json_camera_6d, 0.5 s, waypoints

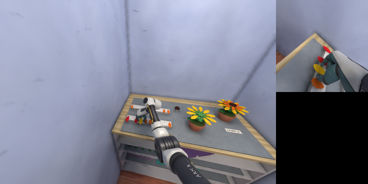R 26 247 801, 1 81 59, -98 -10 15, 16, tips 15 25 125, 15 69 125, 6 43 74, -10 40 66, -21 39 60. Base. Head -10 31. Camera 678, 0 -85 -53
{"arm": {"position": [0.026, 0.247, 0.801], "rotation": [-0.181, 0.579, -0.795, -0.983, -0.095, 0.154], "gripper": 0.016, "thumb": [0.015, 0.025, 0.125], "index": [0.015, 0.069, 0.125], "middle": [0.006, 0.043, 0.074], "ring": [-0.010, 0.040, 0.066], "little": [-0.021, 0.039, 0.060]}, "base": [0.000, 0.000, 0.000], "head": [-0.172, 0.540]}

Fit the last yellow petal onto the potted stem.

{"arm": {"position": [0.026, 0.247, 0.801], "rotation": [-0.185, 0.577, -0.795, -0.983, -0.097, 0.159], "gripper": 0.000, "thumb": [0.015, 0.034, 0.123], "index": [0.015, 0.061, 0.125], "middle": [0.007, 0.043, 0.073], "ring": [-0.010, 0.040, 0.066], "little": [-0.021, 0.039, 0.060]}, "base": [0.000, 0.000, 0.000], "head": [-0.171, 0.540]}
